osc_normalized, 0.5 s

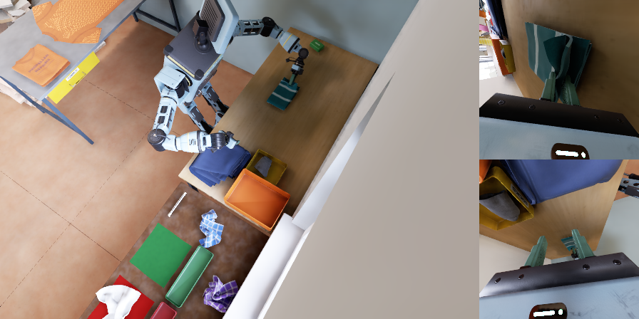R 469 -294 225, 8 56 -82, -99 14 0, 50. L 517 360 37, 5 -78 -62, 9 62 -78, 15. Base. Camera 942 -899 1725, -23 32 -92, 85 53 -3

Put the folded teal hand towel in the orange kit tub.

[0.000, 0.000, 0.000, 0.000, 0.000, 0.000, 0.10, 0.001, 0.077, 0.000, 0.000, 0.000, 0.000, 0.61, 0.000, 0.000, 0.000]
